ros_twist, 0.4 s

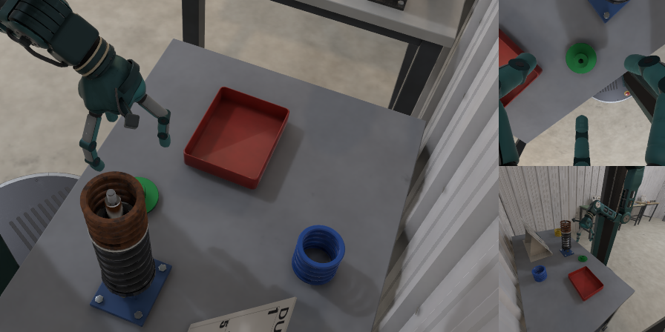R 149 -295 216, -1 -12 -99, -70 71 -8, 109, tips 0 -65 153, 53 31 153, -53 30 153. Base. Camera -132 -818 986, 43 38 -82, 73 -67 7

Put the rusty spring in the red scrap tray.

twist: {linear: {x: -0.062, y: -0.076, z: 0.209}, angular: {x: -0.19, y: 0.02, z: -0.02}}
gripper: {position: 0.127}
thumb: {thumb_x: 0.000, thumb_y: 0.000, thumb_z: -0.002}
index: {index_x: 0.008, index_y: 0.005, index_z: 0.000}
middle: {middle_x: -0.007, middle_y: 0.005, middle_z: 0.000}
cmd_vel: {linear: {x: 0.000, y: 0.000}, angular: {z: 0.000}}
